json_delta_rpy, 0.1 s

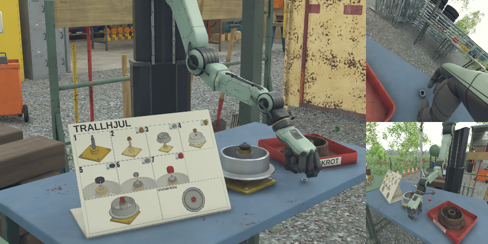R 641 283 23, 2 1 -100, 92 38 3, 21, tips 23 28 129, 22 84 131, 8 52 90, -14 49 79. Base. Camera 2029 -529 614, -93 27 -25, 28 96 0

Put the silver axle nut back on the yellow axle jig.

{}
